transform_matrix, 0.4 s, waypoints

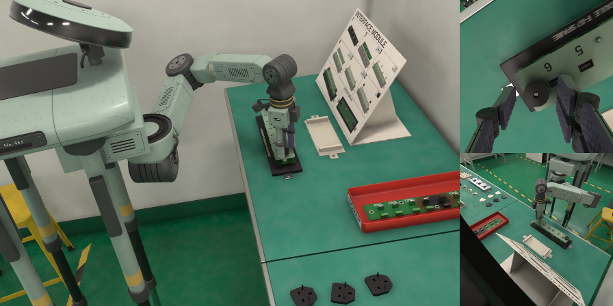R 595 49 77, 0 0 -100, 61 79 0, 45. Base. Camera 253 -1074 939, 13 79 -59, 96 -24 -11
matrix: -0.792 0.611 -0.001 0.595 0.611 0.792 0.002 0.049 0.002 0.001 -1.000 0.077; gripper: 0.045
base: 0.000 0.000 0.000

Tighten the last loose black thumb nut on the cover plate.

matrix: -0.793 0.610 0.001 0.595 0.610 0.793 0.002 0.049 0.001 0.002 -1.000 0.162; gripper: 0.062
